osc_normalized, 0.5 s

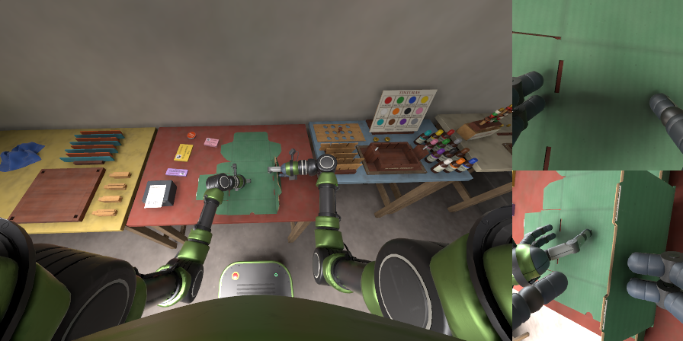R 535 -93 154, 32 56 -77, 20 -83 -52, 46, tips 0 -32 129, 12 31 130, -12 30 130. L 567 89 22, 51 7 -86, 5 -100 -5, 93, tips 0 56 146, 12 -54 146, -12 -54 147. Base. Camera 97 -1 882, 53 -1 -85, -2 -100 0

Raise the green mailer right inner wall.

[0.027, 0.400, -0.022, -0.357, 0.004, -0.133, 0.22, 0.000, -0.015, 0.019, 0.000, 0.015, 0.019, 0.000, 0.019, 0.021, 0.002, 0.008, 0.115, -0.008, -0.008, -0.021, -0.59, 0.000, 0.027, -0.003, 0.000, -0.026, 0.002, 0.000, -0.023, -0.001, 0.000, 0.000, 0.000]
